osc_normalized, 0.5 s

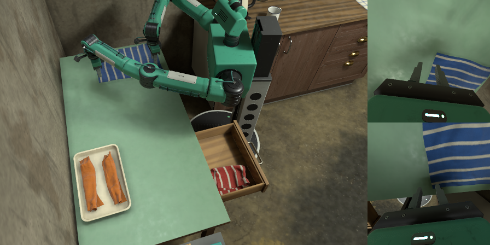R 457 -156 915, 0 -1 -100, 33 -94 1, 36. L 768 -49 914, -1 -1 -100, 33 -94 0, 34. Base. Camera 362 1230 2139, -4 -60 -80, -100 4 2

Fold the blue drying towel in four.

[0.000, 0.000, 0.000, 0.000, 0.000, 0.000, 0.35, 0.000, 0.000, 0.000, 0.000, 0.000, 0.000, 0.37, 0.000, 0.000, -0.110]
